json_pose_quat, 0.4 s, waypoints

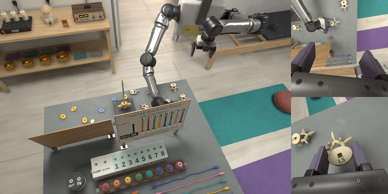R 606 -107 76, -9 85 -52, 99 10 -1, 49. L 515 -56 560, 0 0 -100, 0 100 0, 94. Base. Camera 1289 -362 1258, -54 1 -84, -6 100 5
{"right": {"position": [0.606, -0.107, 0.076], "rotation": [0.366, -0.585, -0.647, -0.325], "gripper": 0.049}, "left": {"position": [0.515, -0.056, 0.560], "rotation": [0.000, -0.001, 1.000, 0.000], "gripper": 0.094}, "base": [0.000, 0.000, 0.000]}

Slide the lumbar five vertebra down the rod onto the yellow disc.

{"right": {"position": [0.605, -0.196, 0.215], "rotation": [0.289, -0.708, -0.507, -0.398], "gripper": 0.038}}
